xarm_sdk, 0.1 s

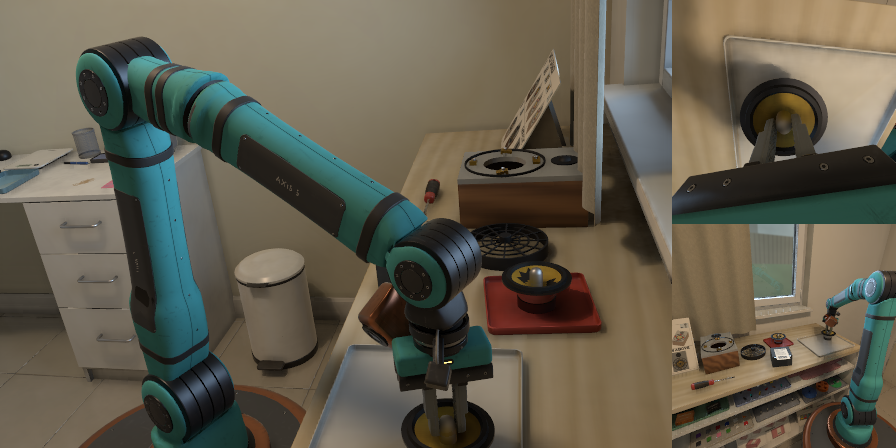R 598 -214 69, 0 0 -100, -93 -37 0, 22. Camera 740 -870 641, -33 86 -39, 94 30 -13
arm.set_servo_cartesian([597.5, -214.3, 69.0, 179.8, 0.0, -68.2])
arm.set_gripper_position(169)

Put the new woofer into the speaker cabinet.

arm.set_servo_cartesian([597.6, -214.2, 70.7, 179.7, 0.0, -68.2])
arm.set_gripper_position(0)
